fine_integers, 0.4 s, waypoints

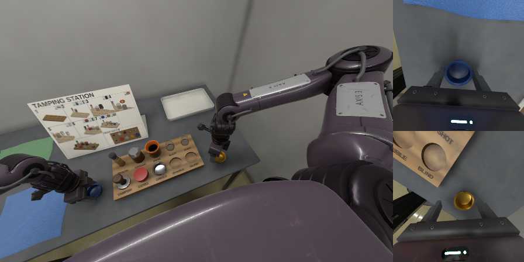R 354 -213 86, 0 1 -100, 69 -72 0, 83. L 400 361 26, 0 0 -100, 100 5 0, 66. Base. Camera 123 -25 655, 54 -21 -81, -36 -93 0
35415,-21261,8624,-29071,-11742,-93,8321,39978,36088,2616,-21565,-22763,4,6607,0,0,0

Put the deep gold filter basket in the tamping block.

35052,-23881,4799,-29200,-11568,10,8471,39999,36074,2595,-21564,-22756,9,6362,4,-3,0
